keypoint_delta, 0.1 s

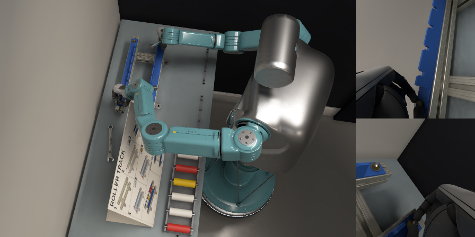R -14 1506 1080, -1 100 -2, -20 1 98, 2, tips 17 34 106, 18 58 108, 6 44 65. L -194 1503 763, -21 95 -24, 75 0 -67, 2, tips 19 -34 106, 19 -57 108, 7 -44 65. Base. Camera 2365, 4 91 42, 100 -4 0

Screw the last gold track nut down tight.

R500500498496500507507500499t501508496i501492495m500501498 L498500499497500504504500498t500491495i501507496m500499498 B500500500
